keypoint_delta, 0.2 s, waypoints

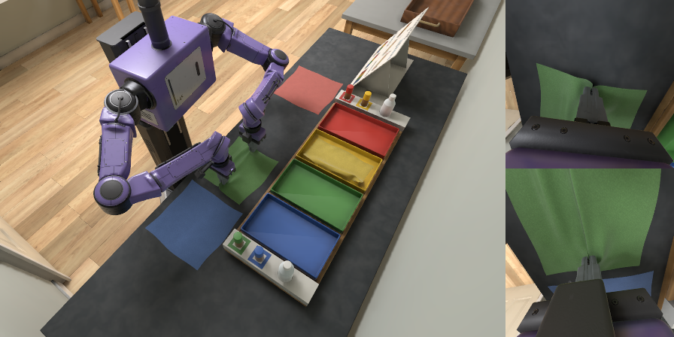R -134 969 606, 0 100 0, 81 0 -59, 2. L -23 969 759, 0 100 0, 81 0 -59, 2. Base. Camera 1800, -2 83 56, 100 3 0

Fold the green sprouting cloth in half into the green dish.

R500485500496500501503500496 L500485500498500502505500497 B500500500
